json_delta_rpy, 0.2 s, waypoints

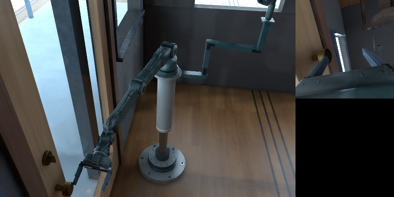R 846 -228 891, 98 -8 -19, 8 100 -4, 107. Camera 1438 91 1819, -78 -11 -62, -15 99 0

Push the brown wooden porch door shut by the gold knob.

{"arm": {"position": {"x": -5.1, "y": -10.6, "z": -14.2}, "rotation": {"roll": 1.5, "pitch": 2.1, "yaw": -1.8}, "grip": 1.00}}
